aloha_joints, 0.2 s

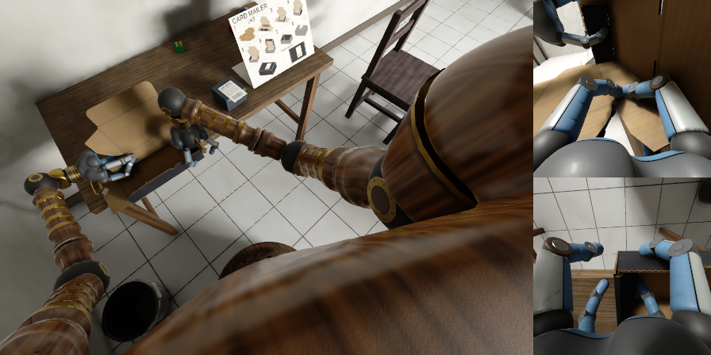R joints 16 33 -55 90 27 -107 -12, 654 -8 836, 2 0 -100, 56 83 2, 91, tips 0 -57 178, 54 0 177, 1 53 177, -53 0 178. L joints 36 29 -25 60 82 -91 -56, 746 230 853, 20 -92 -34, -66 13 -74, 6, tips 0 12 169, 10 1 167, -3 -13 169, -11 -2 169. Torso joints 411. Base. Camera 89 -26 1633, 37 -20 -91, -47 -88 0
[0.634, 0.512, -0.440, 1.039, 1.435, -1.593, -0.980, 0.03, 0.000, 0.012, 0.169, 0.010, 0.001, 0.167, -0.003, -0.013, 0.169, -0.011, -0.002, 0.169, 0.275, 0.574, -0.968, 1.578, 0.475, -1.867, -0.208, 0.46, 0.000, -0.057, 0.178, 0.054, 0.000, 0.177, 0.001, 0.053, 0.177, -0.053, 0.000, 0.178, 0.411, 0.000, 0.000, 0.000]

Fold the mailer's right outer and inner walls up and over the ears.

[0.631, 0.510, -0.443, 1.028, 1.431, -1.590, -0.986, 0.00, 0.000, 0.006, 0.164, -0.004, 0.000, 0.158, 0.000, 0.005, 0.157, 0.006, 0.000, 0.156, 0.273, 0.570, -0.967, 1.555, 0.478, -1.860, -0.216, 0.46, 0.000, -0.057, 0.177, 0.054, 0.000, 0.177, 0.000, 0.052, 0.177, -0.052, 0.000, 0.177, 0.410, 0.000, 0.000, 0.000]
